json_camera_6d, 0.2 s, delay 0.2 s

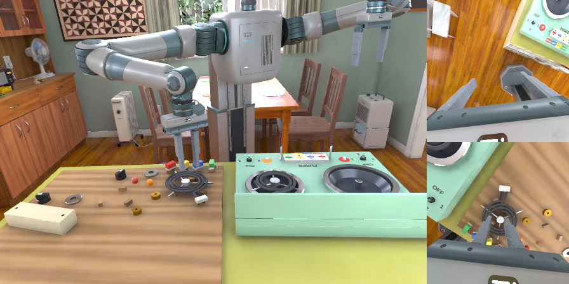R -75 68 876, 6 91 40, -88 23 -40, 37. L 581 -307 1061, 5 91 40, -89 23 -40, 128. Base. Camera 507, -5 -91 -40
{"right": {"position": [-0.075, 0.068, 0.876], "rotation": [0.463, 0.331, -0.822, -0.885, 0.232, -0.404], "gripper": 0.037}, "left": {"position": [0.581, -0.307, 1.061], "rotation": [0.462, 0.335, -0.821, -0.885, 0.230, -0.404], "gripper": 0.128}, "base": [0.000, 0.000, 0.000]}

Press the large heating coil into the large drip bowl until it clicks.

{"right": {"position": [-0.094, 0.092, 0.896], "rotation": [0.493, 0.323, -0.807, -0.868, 0.244, -0.433], "gripper": 0.037}, "left": {"position": [0.581, -0.306, 1.061], "rotation": [0.462, 0.335, -0.822, -0.885, 0.231, -0.403], "gripper": 0.128}, "base": [0.000, 0.000, 0.000]}
